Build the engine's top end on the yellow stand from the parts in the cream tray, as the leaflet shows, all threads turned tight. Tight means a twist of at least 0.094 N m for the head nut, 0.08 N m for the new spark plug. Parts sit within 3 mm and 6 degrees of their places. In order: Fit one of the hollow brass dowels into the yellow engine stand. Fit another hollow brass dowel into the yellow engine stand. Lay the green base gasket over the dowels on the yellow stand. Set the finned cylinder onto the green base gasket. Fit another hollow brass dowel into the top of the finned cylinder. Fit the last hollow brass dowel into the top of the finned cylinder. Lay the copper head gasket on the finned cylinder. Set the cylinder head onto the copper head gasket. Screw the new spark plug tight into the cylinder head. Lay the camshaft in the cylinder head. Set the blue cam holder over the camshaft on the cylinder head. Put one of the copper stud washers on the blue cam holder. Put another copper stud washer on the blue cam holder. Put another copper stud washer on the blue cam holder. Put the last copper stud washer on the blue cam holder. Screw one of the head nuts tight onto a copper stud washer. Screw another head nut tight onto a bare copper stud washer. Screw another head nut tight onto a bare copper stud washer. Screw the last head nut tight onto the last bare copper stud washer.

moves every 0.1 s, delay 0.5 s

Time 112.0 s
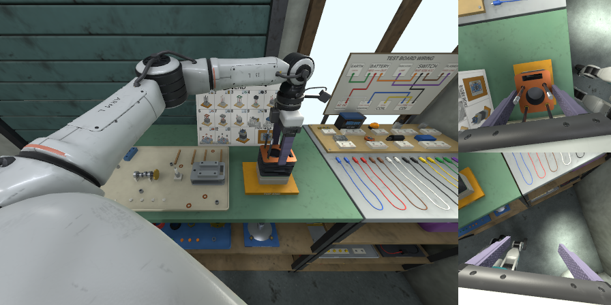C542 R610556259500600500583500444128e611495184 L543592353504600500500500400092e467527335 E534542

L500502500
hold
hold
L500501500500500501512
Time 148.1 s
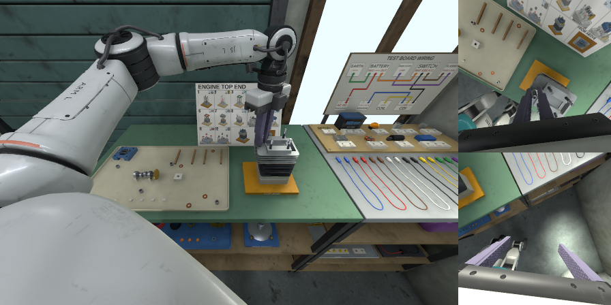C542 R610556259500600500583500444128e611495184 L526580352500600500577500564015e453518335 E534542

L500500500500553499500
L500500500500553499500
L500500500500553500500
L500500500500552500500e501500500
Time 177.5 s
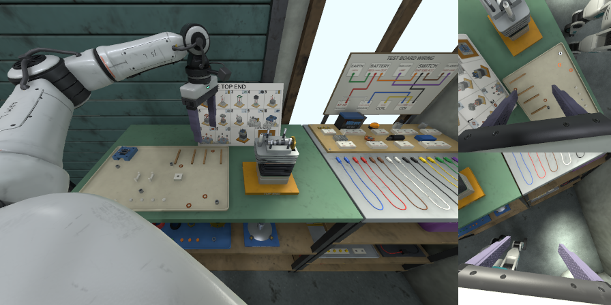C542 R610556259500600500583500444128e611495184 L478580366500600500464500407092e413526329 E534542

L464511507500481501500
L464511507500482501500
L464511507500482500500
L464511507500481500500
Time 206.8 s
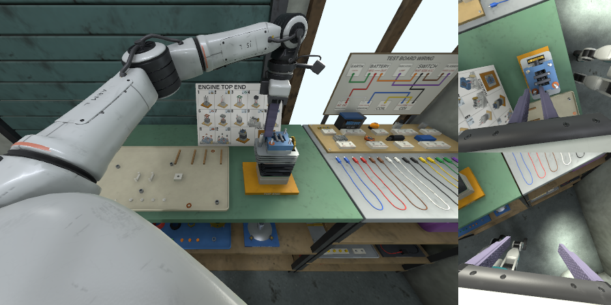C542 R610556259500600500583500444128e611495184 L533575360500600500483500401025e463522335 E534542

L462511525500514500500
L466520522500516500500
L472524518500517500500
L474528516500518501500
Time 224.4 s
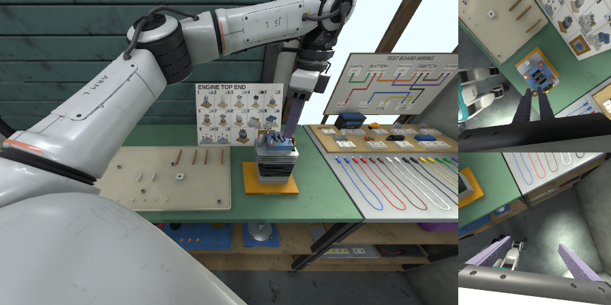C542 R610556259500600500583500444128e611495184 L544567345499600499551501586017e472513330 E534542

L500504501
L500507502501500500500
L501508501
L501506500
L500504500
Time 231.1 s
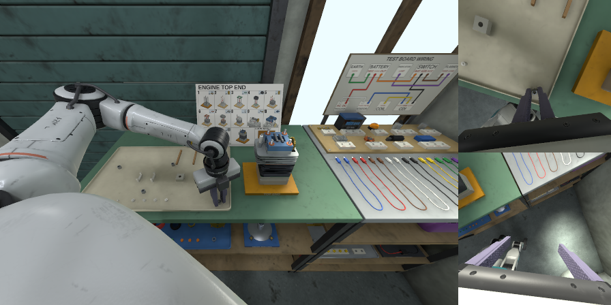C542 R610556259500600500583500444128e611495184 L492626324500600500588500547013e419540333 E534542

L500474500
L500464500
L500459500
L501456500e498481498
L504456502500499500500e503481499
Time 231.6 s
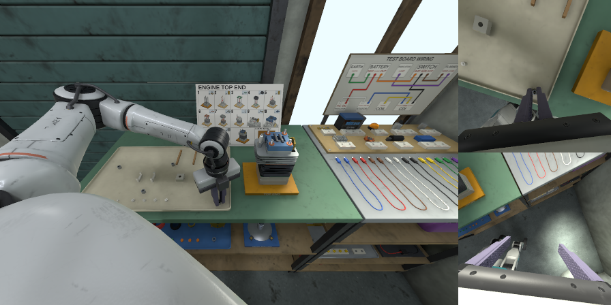C542 R610556259500600500583500444128e611495184 L491625324499600500588501547012e419540333 E534542

L513460506500494500500e511481502
L523464511499488500500e524484506
L531468516500484501500e531484508
L536471518500482500500e536484507
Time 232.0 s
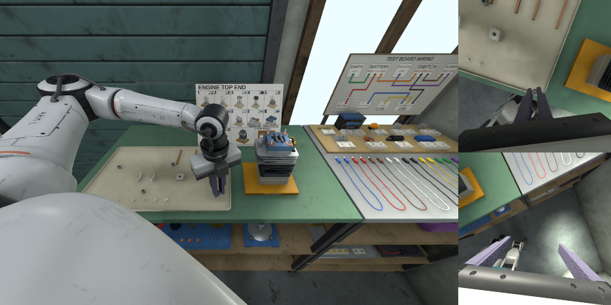C542 R610556259500600500583500444128e611495184 L492608324500600500588500547012e417535332 E534542

L538472519500481500500e537482504
L538471519501481499500e538483502
L538472519501481499500
L538472519501481499500
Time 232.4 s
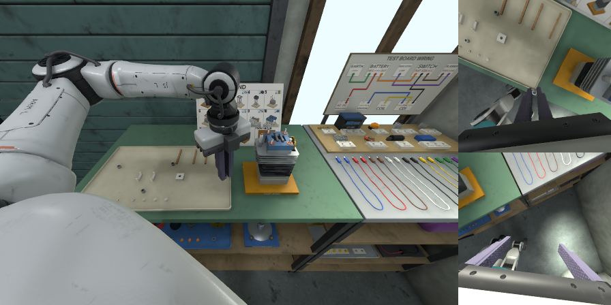C542 R610556259500600500583500444128e611495184 L499591328500600500582500558012e422526333 E534542

L537473519501481500500
L535476518501482500500
L526488513501487500500
L515500508501493499500
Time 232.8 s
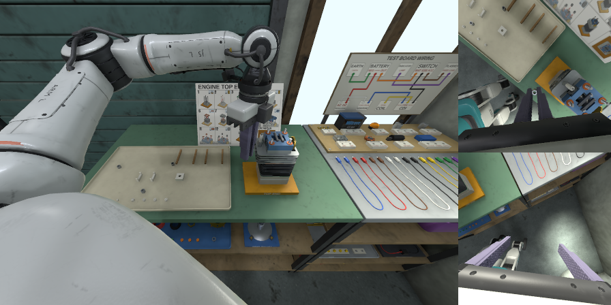C542 R610556259500600500583500444128e611495184 L515578336500600500562501579012e439519335 E534542

L506504504501497499500
L501502502
hold
hold
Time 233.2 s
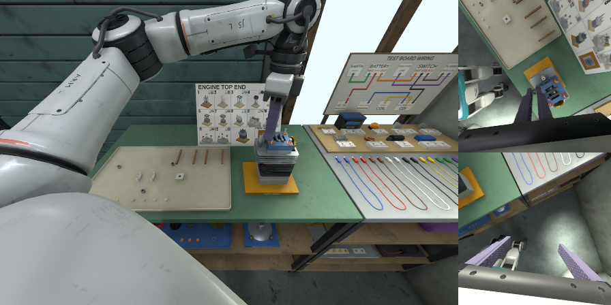C542 R610556259500600500583500444128e611495184 L531567344499600500538501592012e457513333 E534542

hold
L499504500499500500500
L499507500499499500500
L500507501
L500505501
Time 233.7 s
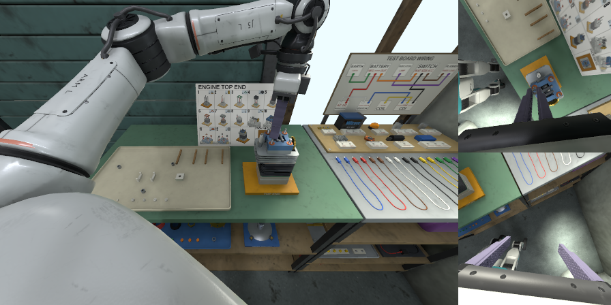C542 R610556259500600500583500444128e611495184 L534568345500600501534500594012e461513333 E534542

L500503500
hold
hold
L500503500
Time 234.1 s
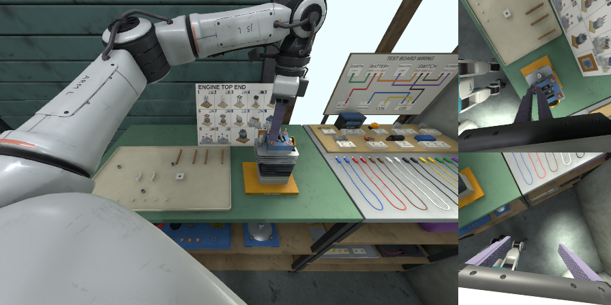C542 R610556259500600500583500444128e611495184 L533570345500600500533500594012e460514333 E534542

L500506500500504500500
L500505500500522500500
L500502500500542500500
L500501500500551500500
L500501500500552500500
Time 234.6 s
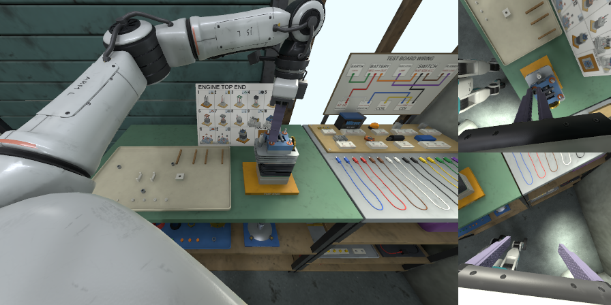C542 R610556259500600500583500444128e611495184 L533571345500600500533500594012e460514333 E534542

L500501500500552499500
L500501500499552499500
L500501500500552500500
L500501500500552500500
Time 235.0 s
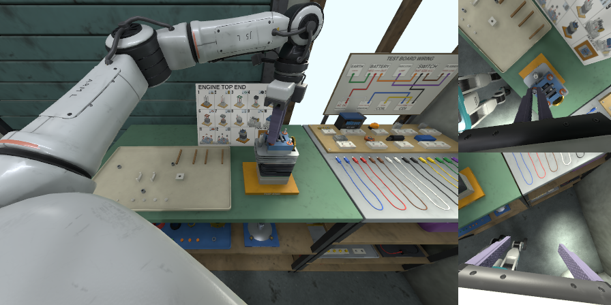C542 R610556259500600500583500444128e611495184 L533572345500600500562500579012e460516334 E534542

L500501500500553500500
L500501500500553500500e500501500
L500501500500552500500
L500501500500552500500
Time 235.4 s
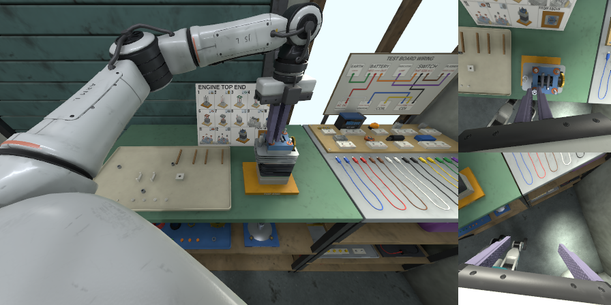C542 R610556259500600500583500444128e611495184 L533572345500600499599500511012e460519335 E534542

L500501500500552500500
L500501500500552500500
L500501500499552500500
L500501500499553500500
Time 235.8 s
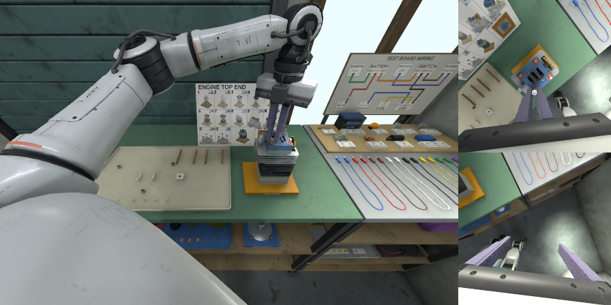C542 R610556259500600500583500444128e611495184 L533572345500600500577500436012e460520335 E534542

L500501500500553499500
L500501500500552499500
L500501500500552500500
L500501500500552500500
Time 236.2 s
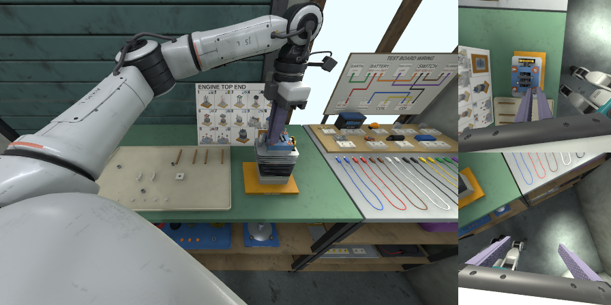C542 R610556259500600500583500444128e611495184 L533572345500600500519500402012e461521335 E534542

L500501500500552500500
L500501500500552500500e501498500
L500501500500552500500e499492499
L500501500500552500500
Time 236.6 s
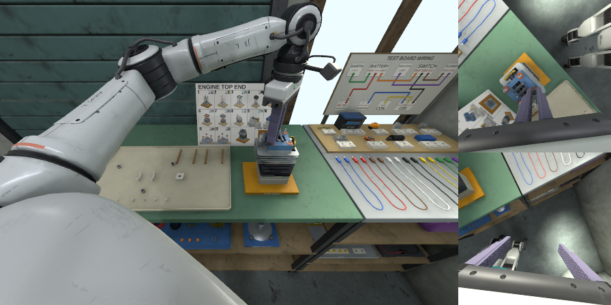C542 R610556259500600500583500444128e611495184 L533572346500600500435500424012e461523336 E534542

L500501500500553500500
L500501500500553500500
L500501500500552500500e502501500
L500501500500548500500
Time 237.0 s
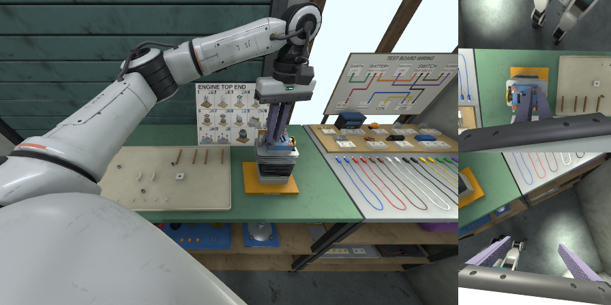C542 R610556259500600500583500444128e611495184 L533572346500600500400500493012e461524336 E534542

L500501500500530500500
L500501500500511500500
hold
hold
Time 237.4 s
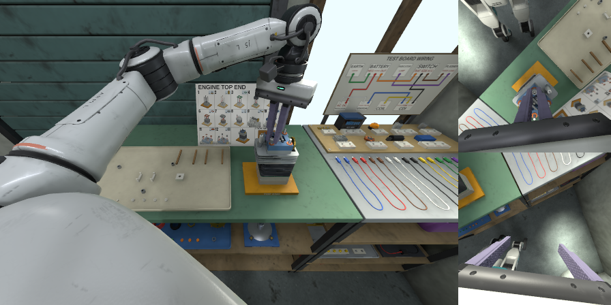C542 R610556259500600500583500444128e611495184 L533573346500600499425500566012e461524336 E534542

L500501500500499500510
L500501500500495500507
L500501500500476500500
L500501500500457500500
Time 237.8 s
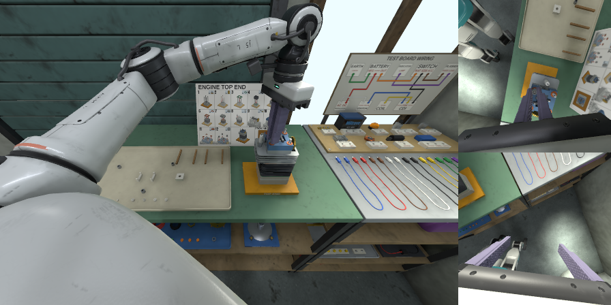C542 R610556259500600500583500444128e611495184 L533572345500600499463500593012e461524336 E534542

L500500501500448500500
L500499500500447500500
L500499500500447500500e499493499
L500500500500447500500
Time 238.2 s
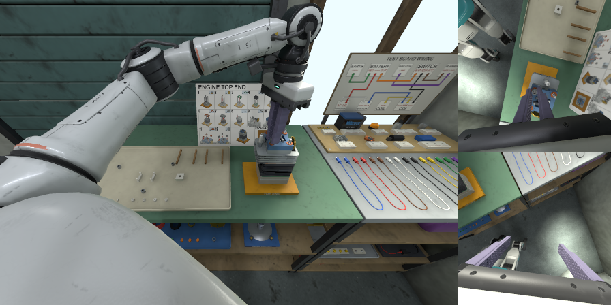C542 R610556259500600500583500444128e611495184 L533573345500600499457500590022e461524336 E534542

L500500500500447500500
L500500500500448500500
L500500500500448500500
L500500500500447500500
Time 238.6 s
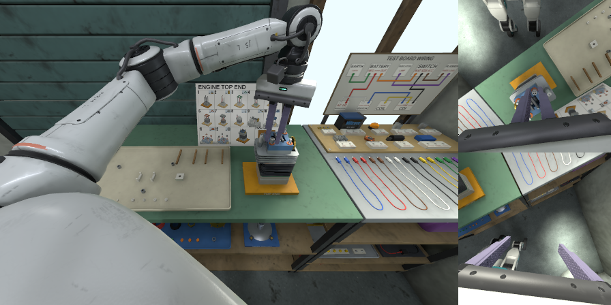C542 R610556259500600500583500444128e611495184 L533573345500600500406500535019e461523336 E534542

L500500500500447500500
L500500499500447500500
L500500499500447500500e499493498
L500500500500448500500
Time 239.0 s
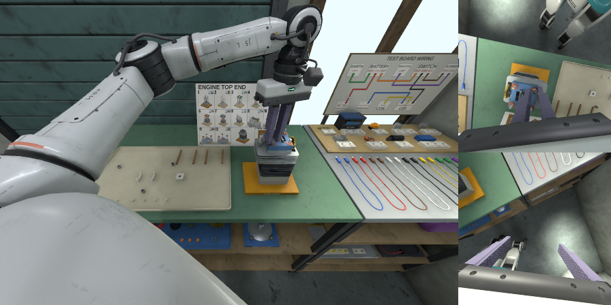C542 R610556259500600500583500444128e611495184 L533573346500600500410500457019e461521335 E534542

L500499500500448500500
L500500500500447500500
L500500500500447500500
L500500500500447500500
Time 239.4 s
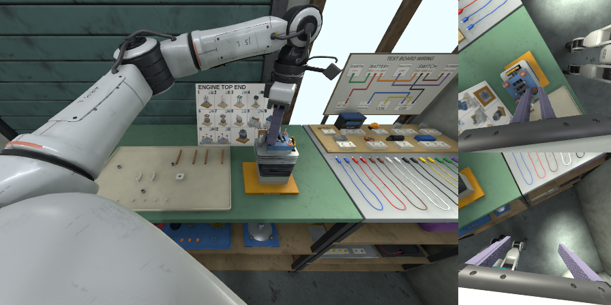C542 R610556259500600500583500444128e611495184 L533573345500600500469500405019e460520335 E534542

L500500500500447500500
L500500500500447500500e499492498
L500500500500448500500
L500500500500448500500
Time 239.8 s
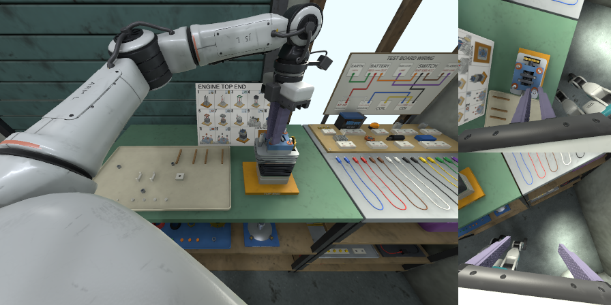C542 R610556259500600500583500444128e611495184 L533572345500600500547500412019e460517334 E534542

L500500500500447500500
L500500500500447500500
L500500500500447501500
L500500500499451501481
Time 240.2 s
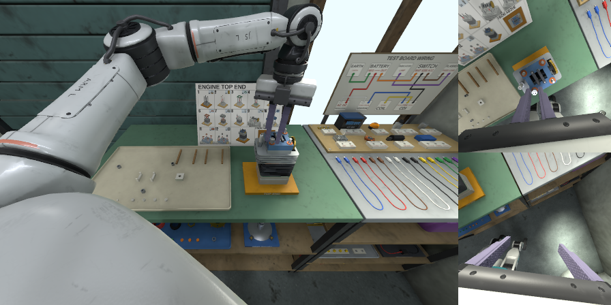C542 R610556259500600500583500444128e611495184 L533573345500600500596500472019e460515334 E534542

L500500500500469500500
L500500500
hold
L500500500500504500500
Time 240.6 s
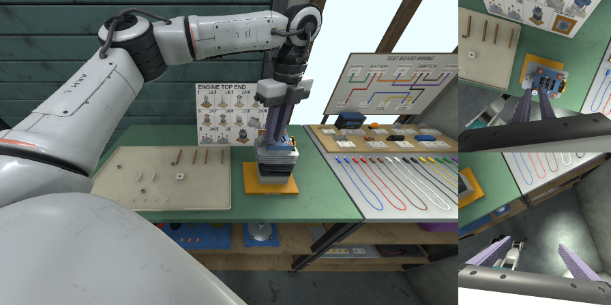C542 R610556259500600500583500444128e611495184 L533573345500600500587500550019e459513333 E534542

L500500500500523500500
L500500500500543500500e500502501
L500500500500551500500
L500500500500553500500
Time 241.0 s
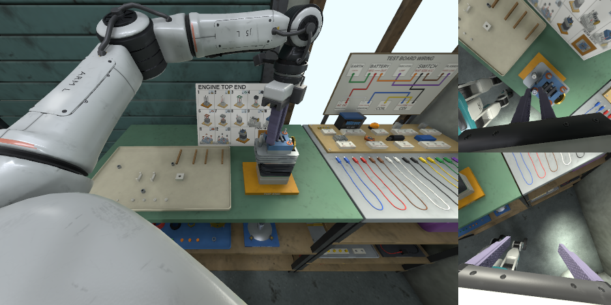C542 R610556259500600500583500444128e611495184 L533573345500600500562500578015e460512332 E534542

L500500500499553500500
L500500500499553500500
L500500500500553499500
L500500500500553499500
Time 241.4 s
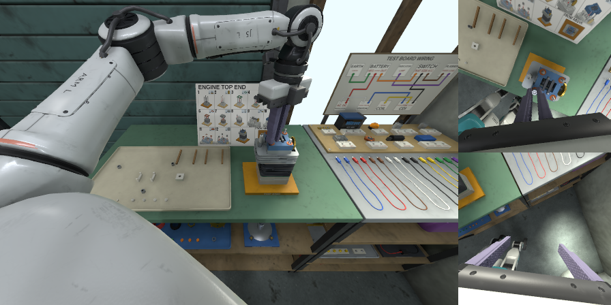C542 R610556259500600500583500444128e611495184 L533573345500600500590500544012e460512333 E534542

L500500500500553499500
L501500500500554500500
L501500500500554500500
L501500500500553499500e500503501
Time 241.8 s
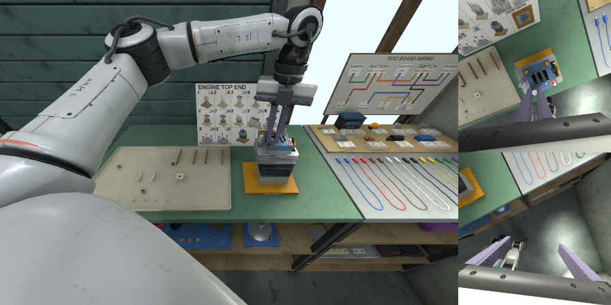C542 R610556259500600500583500444128e611495184 L533573345499600500594500466012e460515334 E534542

L501500500500553499500
L501500500500553500500
L501500500500553500500
L501500500499553500500
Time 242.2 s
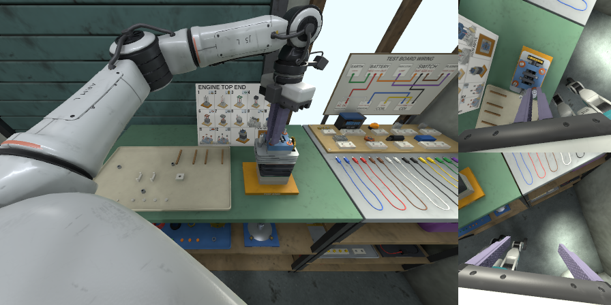C542 R610556259500600500583500444128e611495184 L533573345500600500549500413012e460518335 E534542

L501500500499553500500
L500500500500553499500
L500500500500553499500e498500500
L500500499500553500500
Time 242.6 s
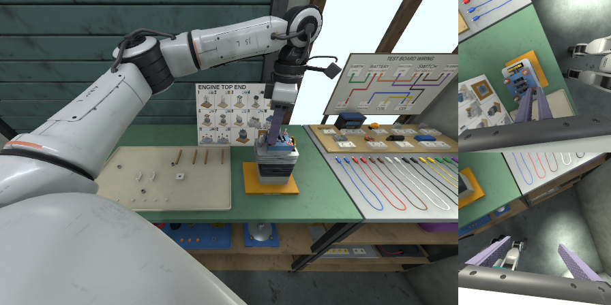C542 R610556259500600500583500444128e611495184 L533573345500600500471500404012e460520335 E534542

L500500499500553500500
L500500499500554500500
L500500499500554500500
L500500499500553500500
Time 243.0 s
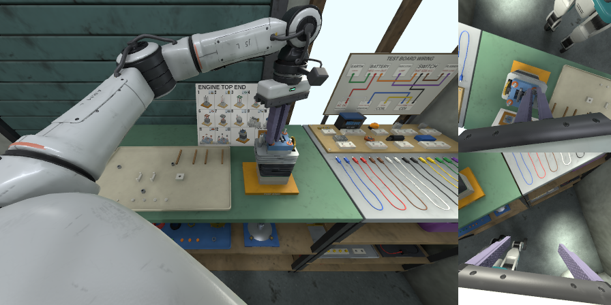C542 R610556259500600500583500444128e611495184 L533573345500600500407500464012e461522335 E534542

L500500500500553500500
L500500500500550500500
L500500500500531500500
hold
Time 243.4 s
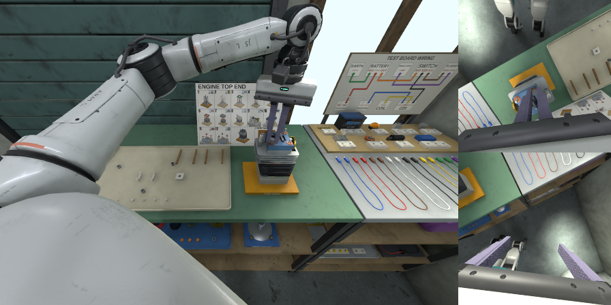C542 R610556259500600500583500444128e611495184 L533573345500600500410500543012e461522335 E534542

hold
L500500500500500500500
hold
L500500500500500500510
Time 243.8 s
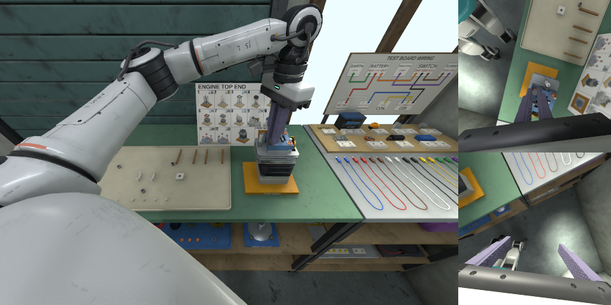C542 R610556259500600500583500444128e611495184 L533573345500600500463500593012e461524336 E534542

L500500500500499500507
L500500500500495500500
L500500500500477500500
L500500500500458500500
L500500500500449500500e498494499
L500500500500447500500
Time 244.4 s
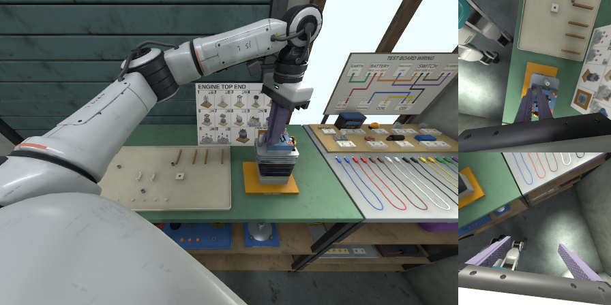C542 R610556259500600500583500444128e611495184 L533573345500600500466500594012e461524336 E534542

L500499500500447500500
L500500500499448500500
L500500500500448500500
L500500500500447500500
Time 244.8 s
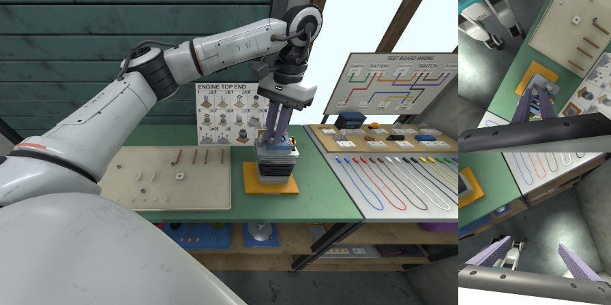C542 R610556259500600500583500444128e611495184 L533573345500600500429500571019e461524336 E534542

L500500500500447500500
L500500500500447500500
L500500500500447500500e499493499
L500500500500447500500
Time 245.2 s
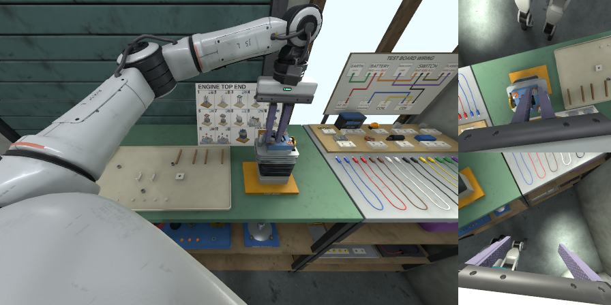C542 R610556259500600500583500444128e611495184 L533573345500600499400500498019e461522335 E534542

L500500500500448500500
L500500500500448500500
L500500500500447500500
L500500500500447500500
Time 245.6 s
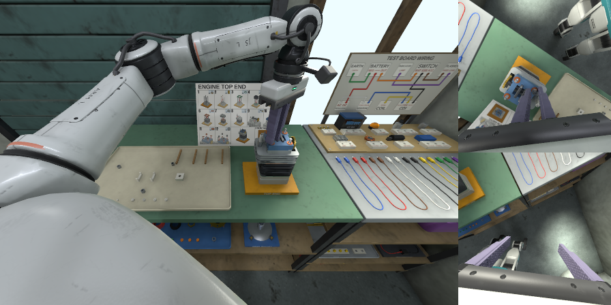C542 R610556259500600500583500444128e611495184 L533573345500600500432500427019e461521335 E534542

L500500500500447500500
L500500500500447500500
L500500500500448500500e499493498
L500499500500448500500
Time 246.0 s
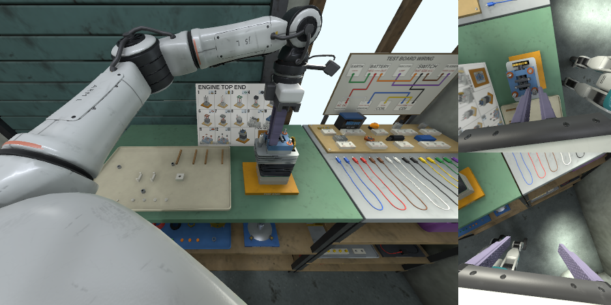C542 R610556259500600500583500444128e611495184 L533573345500600500505500400019e460519335 E534542

L500500500500447500500
L500500500500447500500
L500500500500447501500
L500500500500447501500
